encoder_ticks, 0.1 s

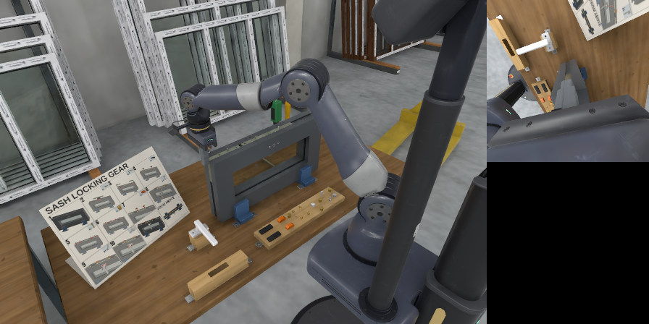R joints -26 43 57 0 80 -64, 558 242 1029, 0 1 -100, 100 -2 0, 0. Torso joints 496. Base. Camera -236 648 1629, 67 -47 -57, -61 -79 -6
1756,2535,2694,2052,2962,1325,0,496,0,0,2048

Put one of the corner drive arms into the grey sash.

1755,2533,2688,2049,2971,1328,0,496,0,0,2048
